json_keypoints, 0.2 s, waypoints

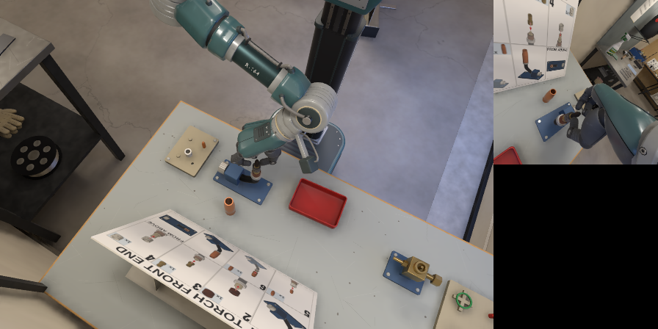R 510 29 154, 0 1 -100, 55 -84 0, 8, tips 17 31 106, 18 63 108, 6 43 74, -10 40 66, -21 39 60. Camera 801 180 863, -36 -21 -91, -50 86 -1
{"arm": {"points": [509.8, 28.3, 274.5, 502.1, 40.5, 154.5, 517.2, 17.3, 154.4], "thumb": [17.4, 30.6, 106.4], "index": [17.7, 63.3, 108.0], "middle": [6.5, 43.2, 74.1], "ring": [-9.8, 40.0, 65.6], "little": [-21.5, 39.0, 59.8]}}

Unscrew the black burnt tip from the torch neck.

{"arm": {"points": [509.7, 29.6, 274.4, 503.3, 38.5, 154.4, 515.3, 20.6, 154.4], "thumb": [17.2, 31.3, 106.6], "index": [18.4, 54.8, 108.2], "middle": [6.4, 43.1, 74.3], "ring": [-9.8, 40.0, 65.8], "little": [-21.3, 39.0, 59.8]}}
